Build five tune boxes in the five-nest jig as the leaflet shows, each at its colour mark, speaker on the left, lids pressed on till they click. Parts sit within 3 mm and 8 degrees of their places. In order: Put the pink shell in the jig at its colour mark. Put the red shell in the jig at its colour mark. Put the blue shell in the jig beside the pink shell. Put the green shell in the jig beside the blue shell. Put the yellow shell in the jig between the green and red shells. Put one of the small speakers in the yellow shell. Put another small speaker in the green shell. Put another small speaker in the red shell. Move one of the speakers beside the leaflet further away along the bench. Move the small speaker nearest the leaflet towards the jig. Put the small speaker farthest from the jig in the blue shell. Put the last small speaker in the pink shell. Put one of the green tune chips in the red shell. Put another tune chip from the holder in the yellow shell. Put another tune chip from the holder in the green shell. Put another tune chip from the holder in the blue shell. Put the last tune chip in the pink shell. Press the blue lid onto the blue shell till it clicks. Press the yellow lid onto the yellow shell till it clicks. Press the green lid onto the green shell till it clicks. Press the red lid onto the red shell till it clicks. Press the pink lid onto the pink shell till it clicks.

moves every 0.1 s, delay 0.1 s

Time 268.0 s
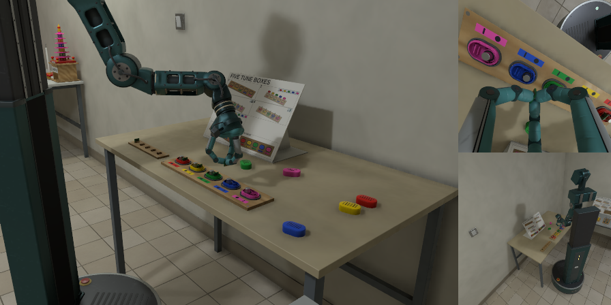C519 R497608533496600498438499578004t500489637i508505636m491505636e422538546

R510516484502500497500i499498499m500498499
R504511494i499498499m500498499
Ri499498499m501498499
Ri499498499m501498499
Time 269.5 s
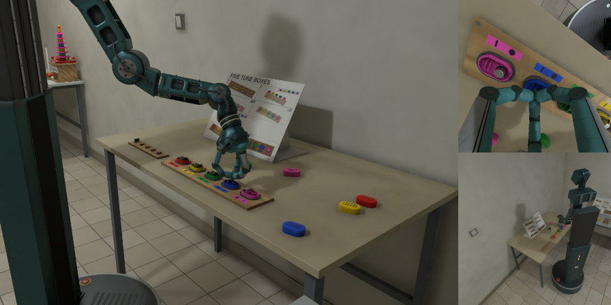C519 R501615526499600502437497578004t500489637i509505636m490505636e428535542

R500506500i499498499m500498499
R500506500i499498499m500498499
R500506500i499498499m500498499
R500505500i499498499m500498499
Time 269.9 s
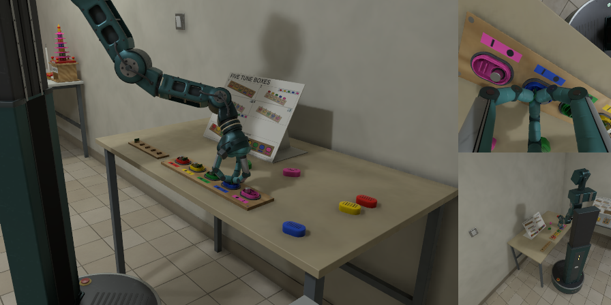C519 R501618526498600503437496577004t500489637i509505636m490506636e430534542

R500504500i499498499m500498499
R500502500i499498498m500498499
Ri499498499m500498500
Ri499498499m500498500
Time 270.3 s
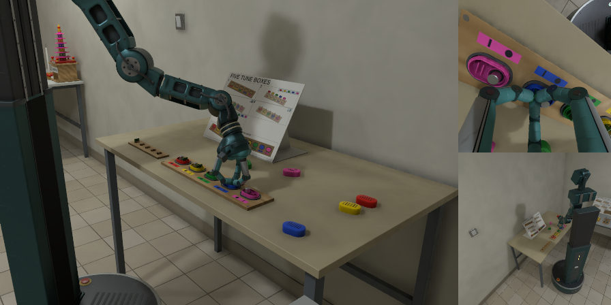C519 R501620526498600503437496577004t500489636i509505636m490506636e431534542

Ri499498499m501498499
Rt500502499i499498499m501498499
Rt500501500i500499500m500499500
R500499500t500499500i501500500m499500500
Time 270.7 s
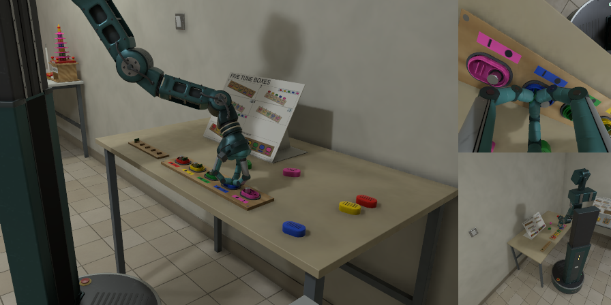C519 R501620526498600503437496577004t500489637i509505636m490506636e431534542

R500498500t500498500i501501500m498501500
Rt500498500i502501500m498501500
Rt500498500i503502500m497502500
hold
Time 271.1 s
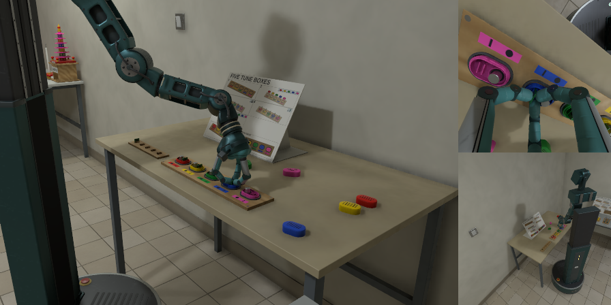C519 R501619526498600503437496577008t500487637i510506637m489506636e431534542

Rm499501500
R500499500
hold
hold
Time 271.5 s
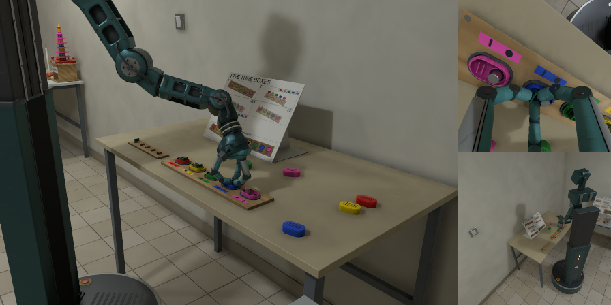C519 R501619526498600503437496577012t500486637i512507637m487507636e431534542

R500497500i501500500
R500493500
R499488500
R499485501
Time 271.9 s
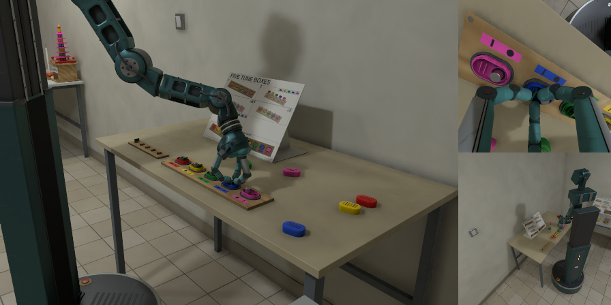C519 R501618526498600503437496577012t500486637i513507637m487507636e430535542

R498481508499501502500
R494479518497501504500
R487481534496502506500
R479487548495503507500
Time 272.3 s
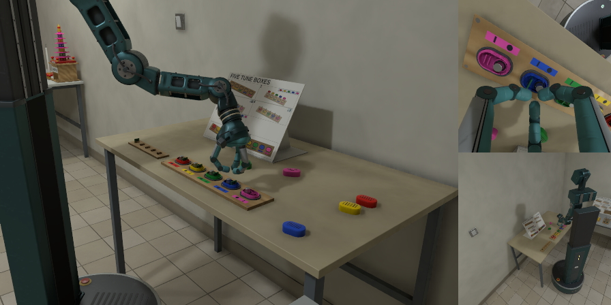C519 R500610530496600501438496578012t500486637i513507637m487507636e427536544

R474495555495503506500
R470501556496502505500
R468503554497502504500
R467503553498501503500
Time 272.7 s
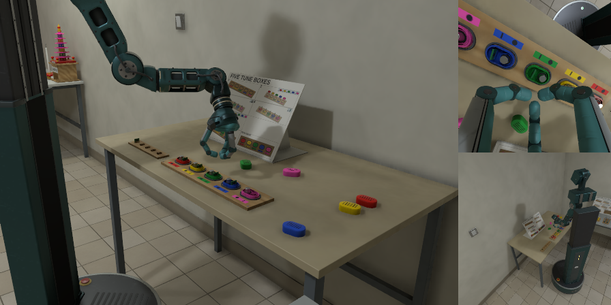C519 R489607551488599495441497581012t500486637i513507637m487507636e423538552

R465503552498501503500
R465503552498501503500
R464503552498501502500
R463502552499500501500
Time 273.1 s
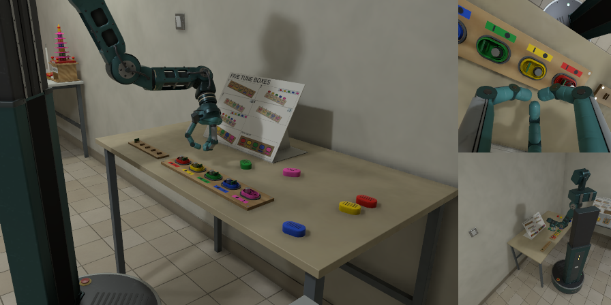C519 R474608573484598491442498582012t500486637i513507637m487507636e418538560

R462501551499500500500
R461500550
R459500548500499499500
R458500547501499499500
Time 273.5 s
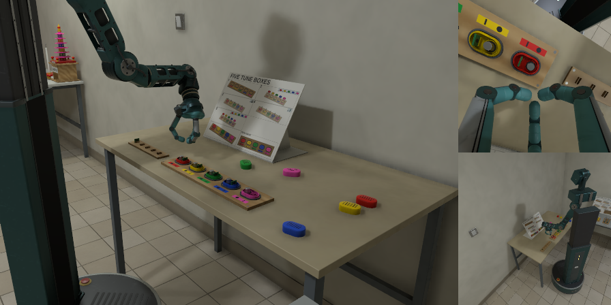C519 R458608595485598488442501582012t500486637i513507637m487507636e413537569

R457501546502499498500
R456500545502498498500
R454499544503497497500
R454498543504498497500
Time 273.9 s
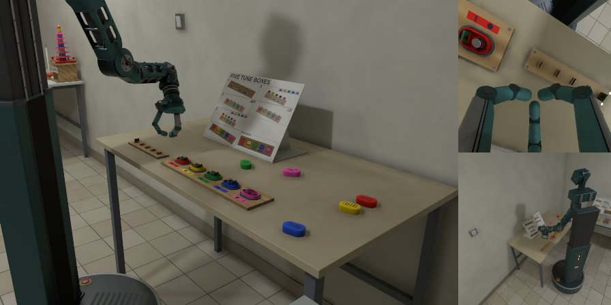C519 R440608614489599489440502580012t500486637i513507637m487507636e407536578

R452496540504499496500
R451495538504499496500
R453501530504499496500
R458508523505499497500
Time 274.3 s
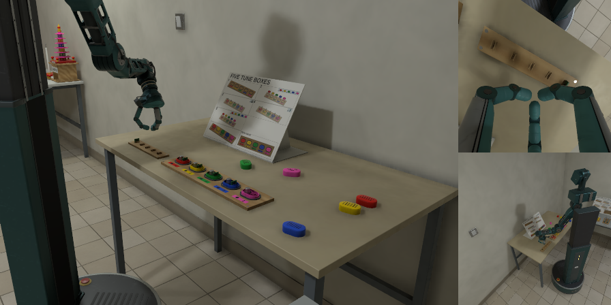C519 R420607632496600494438503579012t500486637i513507637m487507636e399532587

R468512513505500498500
R479512506504500499500
R490508501
R498503501
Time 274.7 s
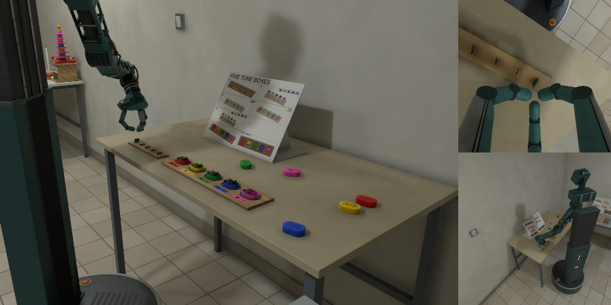C519 R406611639500600500438501578012t500486637i513507637m487507636e393530591

hold
hold
hold
hold
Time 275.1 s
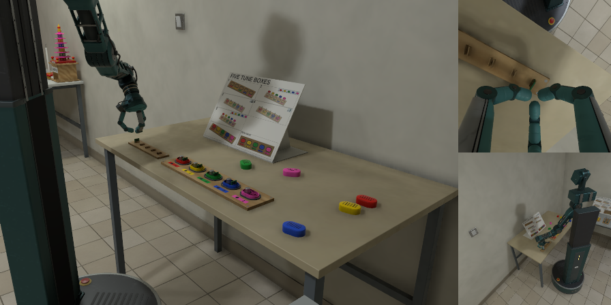C519 R405612639500600500438500578012t500486637i513507637m487507636e392530591

R500504499t500497500i503502500m497501501
R500509499500501500500
R500512500i502501500m498501500
R500513501
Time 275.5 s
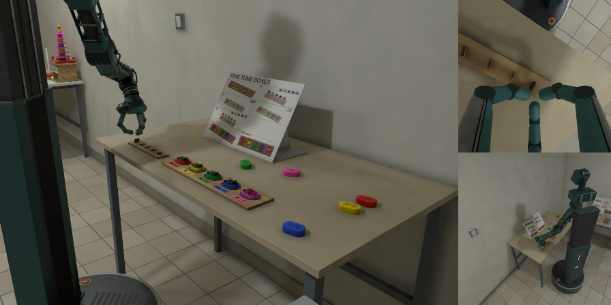C519 R405614639500600500439500579017t500483637i515509637m485508637e392529592

R500513501
R500511500
R500508499
R500505499
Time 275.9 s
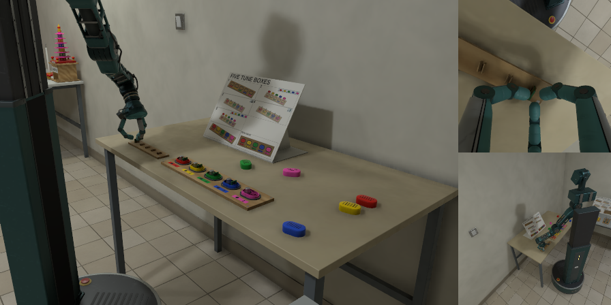C519 R405620639500600500439500579018t500483637i515509637m485509636e393526597

hold
hold
R500500500t500504499i497498500m502499500
Rt500506499i495497500m504498500
hold
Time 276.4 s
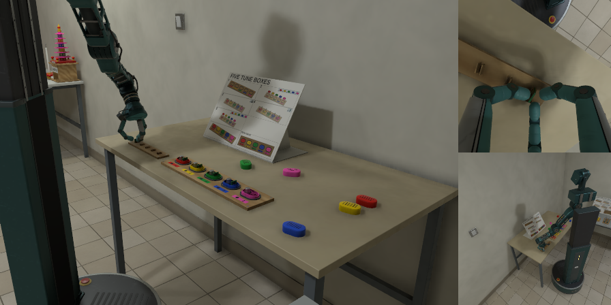C519 R405621639500600500439500579017t500483637i515509637m485509636e393524599

Rt500504500i495497500m504498500
Rt500504500i495497500m504498500
Rt500499500i498499500m504497500
Rt500501498i498499497m502499498
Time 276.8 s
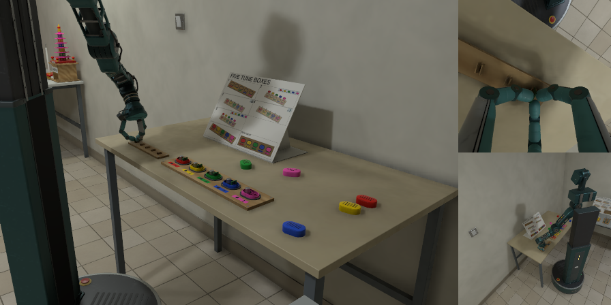C519 R405620639500600500439500579006t500489637i510506637m489506637e393524599

Ri498499497
Rt500504498i497498498m501499498
Ri498499499
Rt500503500m501499500
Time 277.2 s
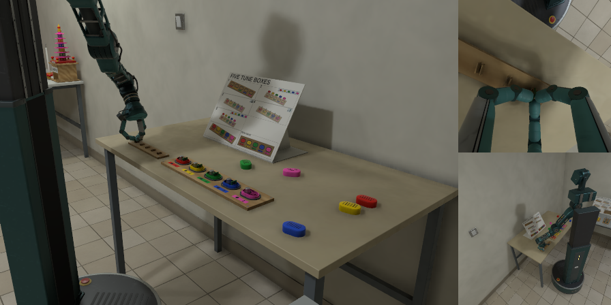C519 R405621639500600500439500579004t500488636i508505636m491505635e393524599

hold
hold
R500497501
R500492501
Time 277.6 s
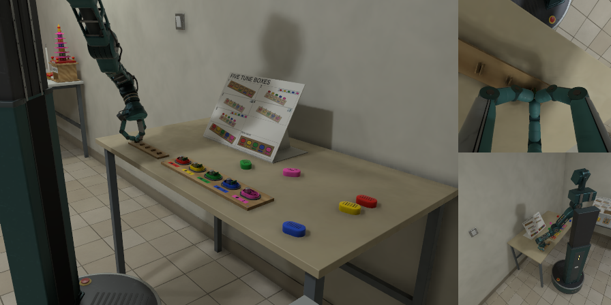C519 R405621639500600500439500579004t500489637i508505636m491505636e393524599

R500488500
R501485499
R505483498499500500500
R510483495t500503497i499498499m501498499
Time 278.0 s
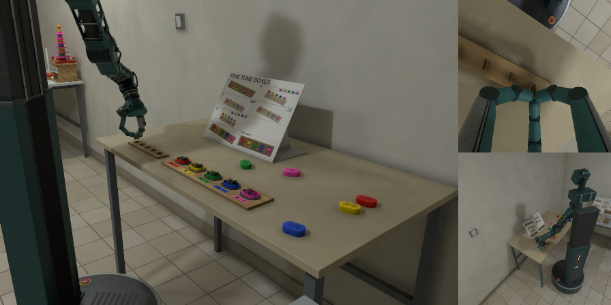C519 R405616639500600500439500579004t500489637i508505636m491505636e393528594

R518484489500501500500i499498499m501498499
R526486481501501500500i499498499m501498499
R529492471503500499500t500503498i499498500m500498499
R528498462505500499500i499498499m500498499
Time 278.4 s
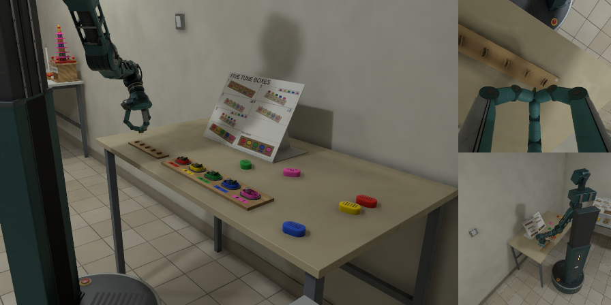C519 R412609635500600500439500579004t500489636i508505636m491505636e395534585

R524500455506500499500i499498499m500498499
R521499452507499498500i499498499m500498500
R517497454506499498500i500498500m500498500
R513495460504500498500i500498500m500498500
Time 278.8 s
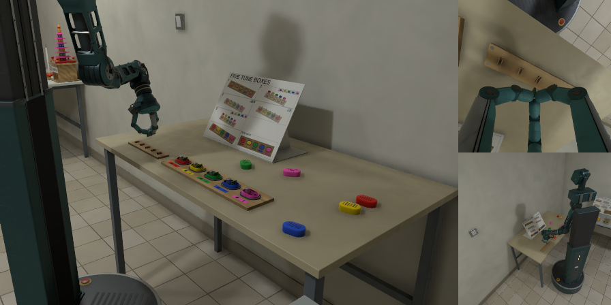C519 R423608617501600509439494579004t500489636i508505636m491505636e395542562

R509494470503500498500i500498500m500498500
R506495480i499498499m500498499
R503497490i499498499m500498499
Ri499498499m500498499
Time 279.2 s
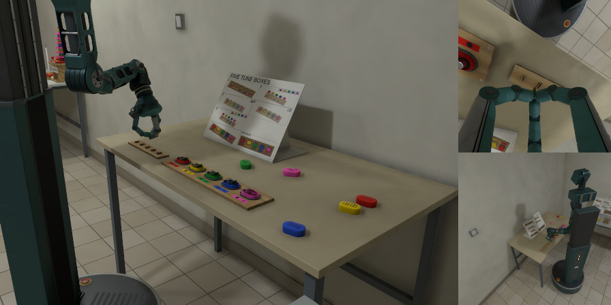C519 R427606603503599514438491578004t500489636i508505637m491505636e392544547

Ri499498499m500498500
Ri499498499m500498500
Ri499498499m500498500
Ri499498499m500498500 B500500493
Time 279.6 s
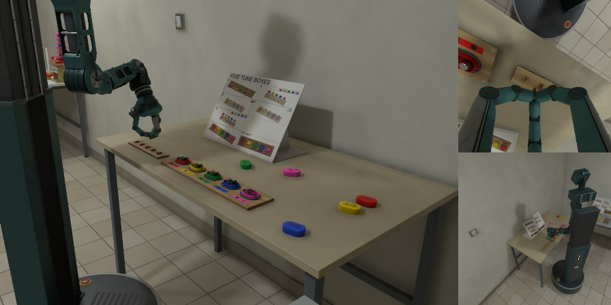C519 R428605602503599514438491578004t500489636i508505637m491505636e392544546

Ri499498499m500498499 B501500481
Ri499498499m500498499 B502500466
R501500499i499498499m500498499 B503500453
Ri499498499m500498500 B503500442
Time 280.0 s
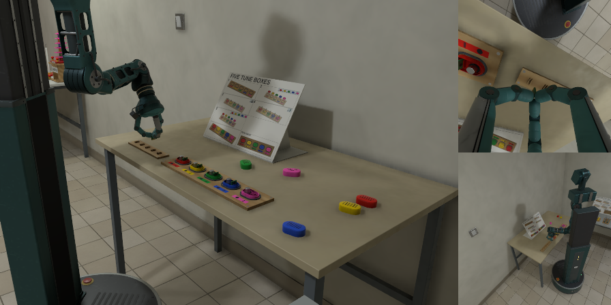C519 R431605600504599513442492581004t500489636i508505637m491505636e392544545

Ri499498499m500498500 B503500434
Ri499498499m500498500 B503500428
Ri499498499m500498499 B504500425
R500500500500501499500i499498499m500498499 B504500423
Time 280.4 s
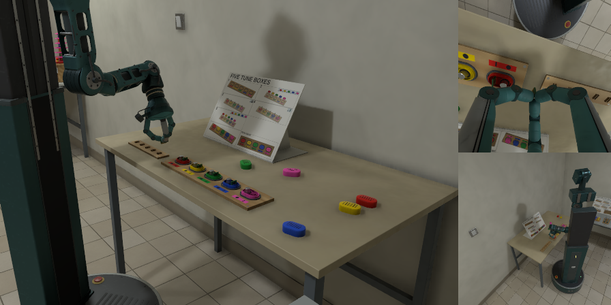C519 R442605587506599512459491591004t500489636i508505637m491505636e393544541

Ri499498499m500498499 B504500426
R500500500500500500500i499498499m500498500 B503500431
Ri499498499m500498500 B503500439
Ri499498499m500498500 B503500449
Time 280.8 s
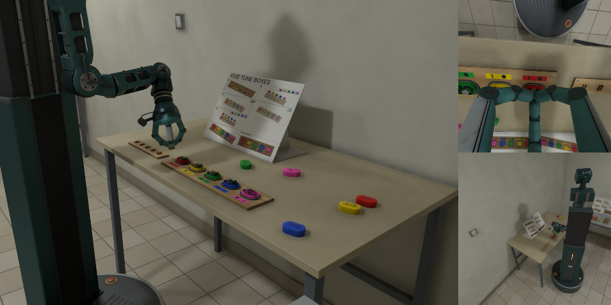C519 R451605570510599510480492598004t500489636i508505637m491505636e393544536

Ri499498499m500498500 B502500461
Ri499498499m500498499 B501500474
Ri499498499m500498499 B501500487
R499500501i499498499m500498499 B504500497
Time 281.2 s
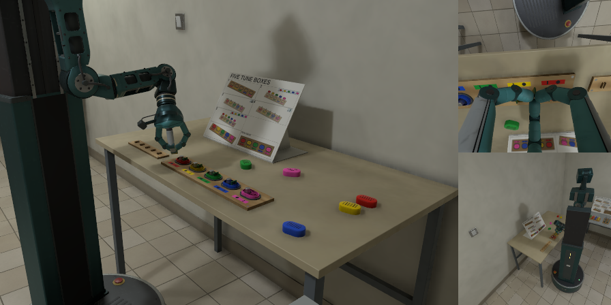C519 R454605560511599509492491599004t500489636i508505637m491505636e393544533

Ri499498499m500498500 B512500502
Ri499498499m500498500 B523500502
Ri499498499m500498500 B533500502
Ri499498499m500498499 B542500502
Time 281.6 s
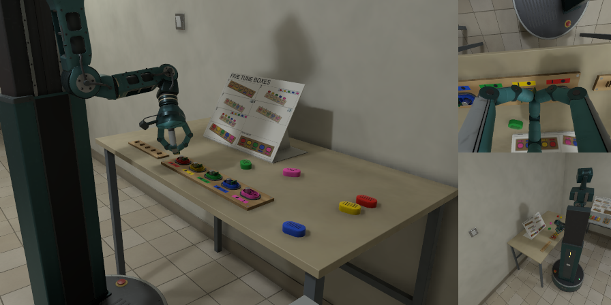C519 R457605558511599509493492599004t500489636i508505637m491505636e397544530

R503501498i499498499m500498499 B551500503
Ri499498499m500498499 B558500503
Ri499498499m500498500 B562500503
Ri499498499m500498500 B566500503
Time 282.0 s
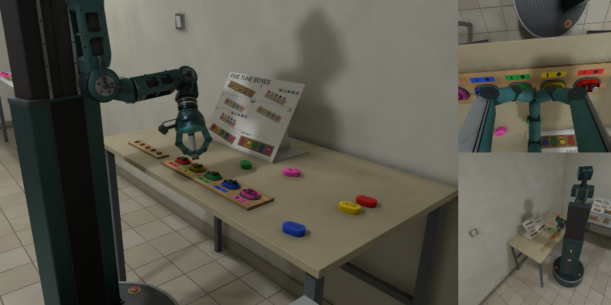C519 R475605545511599509492492599004t500489636i508505637m491505636e414544518

Ri499498499m500498500 B568500503
Ri499498499m500498500 B569500503
Ri499498499m500498499 B568500503
Ri499498499m500498499 B565500503
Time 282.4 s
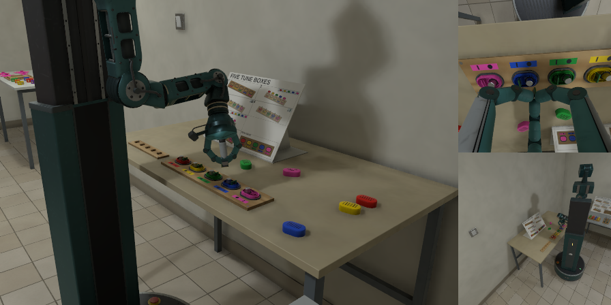C519 R498605529511599509491492599004t500489636i508505637m491505636e437544502

Ri499498499m500498499 B560500503
Ri499498499m500498500 B554500502
Ri499498499m500498500 B547500502
Ri499498499m500498500 B538500501
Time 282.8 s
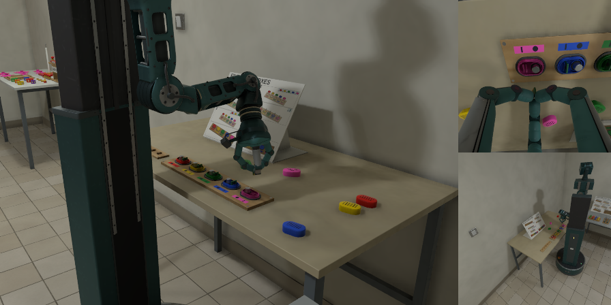C519 R519606514511599510491491599004t500489636i508505637m491505636e459544487

Ri499498499m500498499 B529500501
Ri499498499m500498499 B519500501
Ri499498499m500498499
Ri499498499m500498500 B502500506
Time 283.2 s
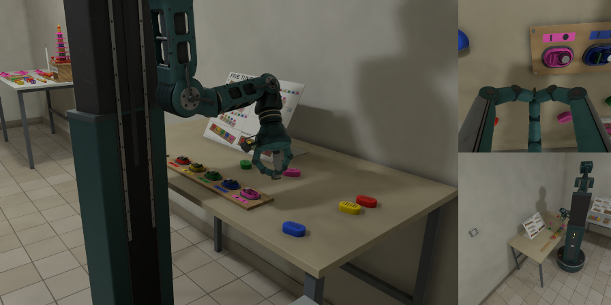C519 R530606507510599510490491599004t500489636i508505637m491505636e470544479

Ri499498499m500498500 B502500517
Ri499498499m500498500 B505500532
R501500500i499498499m500498499 B507500545
Ri499498499m500498499 B509500557
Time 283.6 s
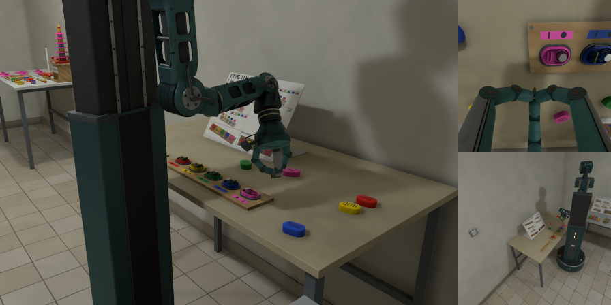C519 R529605511511599510485492599004t500489636i508505637m491505636e471544479

R501500500500499500500i499498499m500498499 B510501566
R500500501i499498499m500498500 B511501573
Ri499498499m500498500 B511501576
Ri499498499m500498500 B511501576
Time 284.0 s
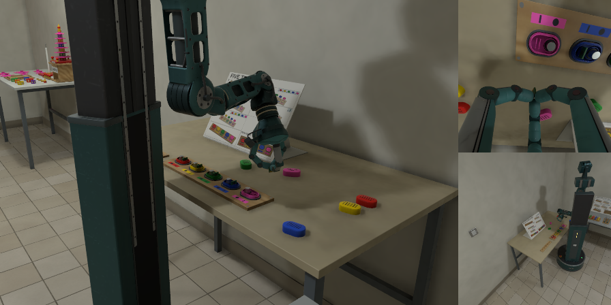C519 R528605523508599512466492594004t500489636i508505637m491505636e476544481

R500500500i499498499m500498499 B511501573
Ri499498499m500498499 B511501568
Ri499498499m500498499 B509501560
Ri499498499m500498500 B507501550
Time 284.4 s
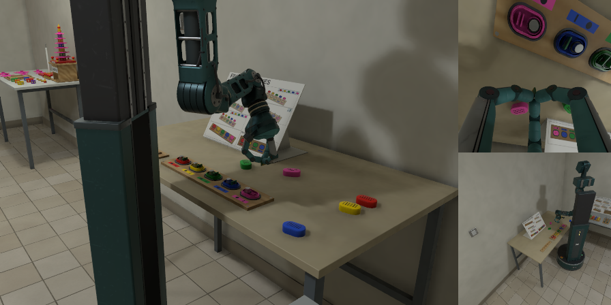C519 R523605536506599513447492584004t500489636i508505637m491505636e481544484

Ri499498499m500498500 B506500537
Ri499498499m500498500 B504500523
R500500499i499498499m500498500 B502500510
R501500499i499498499m500498499
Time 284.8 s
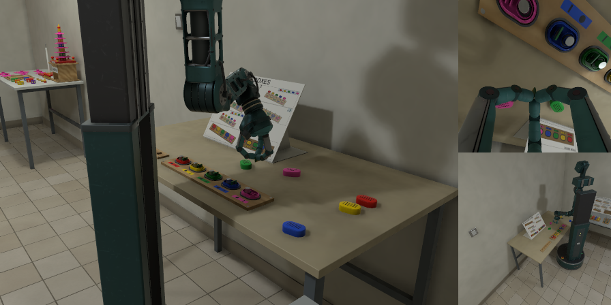C519 R519605543504599514437492577004t500489636i508505637m491505636e484544486

Ri499498499m500498499
Ri499498499m500498499
Ri499498499m500498500
Ri499498499m500498500
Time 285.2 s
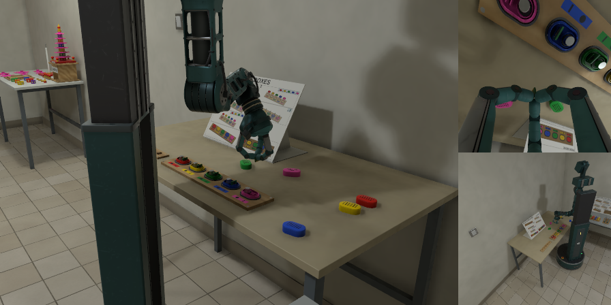C519 R519605543504599514437492577004t500489636i508505637m491505636e484544486

Ri499498499m500498500
Ri499498499m500498499
Ri499498499m500498499
Ri499498499m500498499
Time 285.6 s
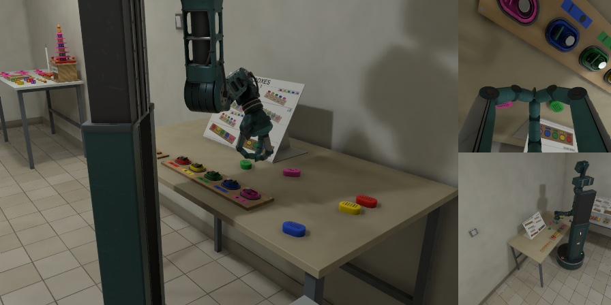C519 R519605543504599514437492577004t500489636i508505637m491505636e484544486

R500500498i499498499m500498500
R498501487498500501500i499498499m500498500
R496502472495500501500i499498499m500498500
R494503455493501502500i499498499m500498499
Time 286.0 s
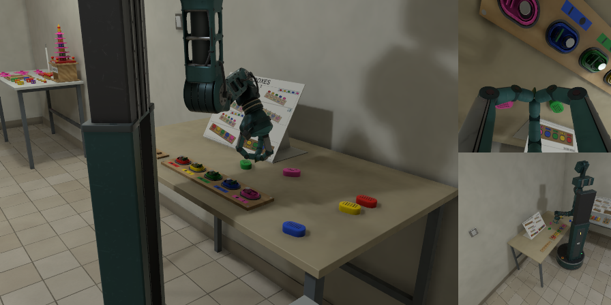C519 R519606541503599513437492577004t500489636i508505637m491505636e484544485

R493504443493501502500i499498499m500498499
R492507442494501501500i499498499m500498499
R492510450495501501500i499498499m500498500
R494514467496500501500i499498499m500498500
